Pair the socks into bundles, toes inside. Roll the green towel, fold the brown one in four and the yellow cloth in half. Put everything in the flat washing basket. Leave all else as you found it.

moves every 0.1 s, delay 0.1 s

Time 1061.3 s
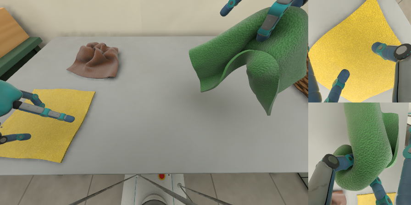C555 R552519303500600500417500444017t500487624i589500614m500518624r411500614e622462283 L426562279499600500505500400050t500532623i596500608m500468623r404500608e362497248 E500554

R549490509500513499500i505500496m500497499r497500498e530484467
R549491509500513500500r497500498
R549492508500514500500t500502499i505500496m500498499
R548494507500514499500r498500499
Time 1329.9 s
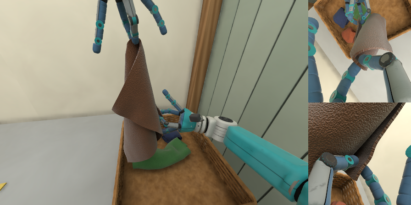C529 R503556333403490524524500597008t500488620i593500612m500509619r406500611e565539252 L488498323522597514538504408000t500508620i575500622m500494619r415500618e423411282 E509529

Rt500514491i496500503m500481486r505500504
Rt500512493i497500502m500483489r505500504
Rt500513492m500481487r506500504
Rt500516489m500478483r506500504
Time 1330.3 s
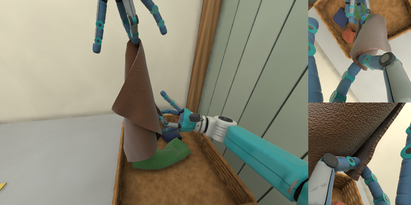C529 R503556333403490524524500597000t500492619i585500617m500506618r411500615e565539252 L488498323522597514538504408000t500508620i575500622m500494619r415500618e423411282 E509529

Rt500517489i501500499m500477482r506500504
Rt500517488r506500503
Rm500477481
Rt500517488i503500498m500476481r503500502
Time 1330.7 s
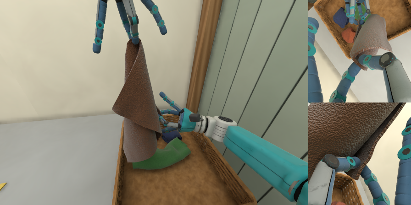C529 R503556333403490524524500597000t500492620i582500620m500506619r418500619e565539252 L488498323522597514538504408000t500508620i575500622m500494619r415500618e423411282 E509529

Rr504500502
hold
Rr501500500
Rt500518487m500476480r501500500
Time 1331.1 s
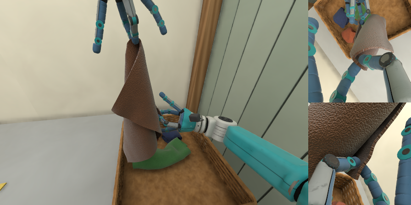C529 R503556333403490524524500597000t500492620i581500620m500505619r423500621e565539252 L488498323522597514538504408000t500508620i575500622m500494619r415500618e423411282 E509529

Rr501500500
hold
hold
R509489501501499494500 L499498499
